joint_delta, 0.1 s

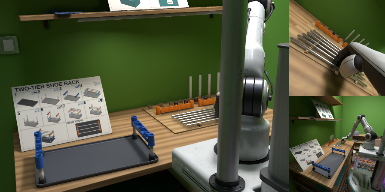R joints 46 38 111 91 37 -146, 582 -344 32, 18 -1 -98, 98 -2 18, 6, tips 22 53 176, 33 81 178, 9 81 177, -14 57 90, -30 56 81. Torso joints 544. Base. Camera -587 607 602, 88 -38 -29, -41 -91 -4

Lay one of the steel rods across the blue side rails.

R499489502481494525494t502521492i497488496m499490496r500500496l501501496
